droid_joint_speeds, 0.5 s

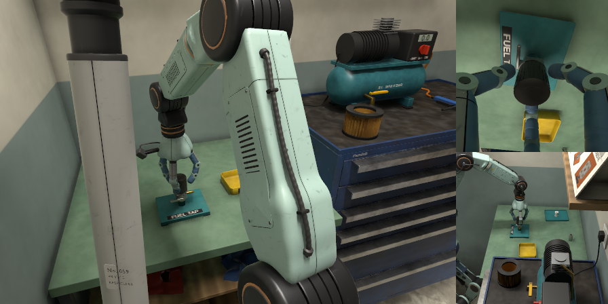R joints -37 16 102 -9 54 38, 367 275 93, -1 -1 -100, 100 7 -1, 47, tips 0 -32 146, 27 16 147, -28 16 146. Torso joints 155. Base. Camera -293 58 557, 87 10 -48, 11 -99 -1

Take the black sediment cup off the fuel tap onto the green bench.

[0.00, 0.00, 0.01, 0.00, -0.01, 1.93, 0.67, 0.000, 0.000, 0.000, 0.000, 0.000, 0.000, 0.000, 0.000, 0.000, 0.000, 0.000, 0.000, 0.000]
